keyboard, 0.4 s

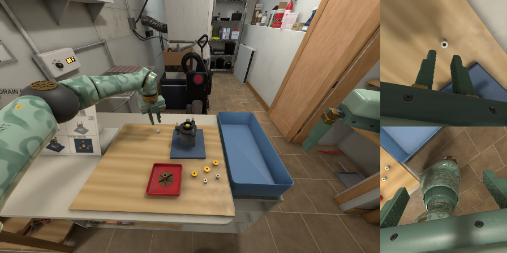R 310 209 155, 0 100 0, 88 0 -47, 110. L -173 397 502, -1 100 0, 86 0 51, 23. Camera 493, 0 65 76, 100 0 0

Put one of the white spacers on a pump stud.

L> a1 f21
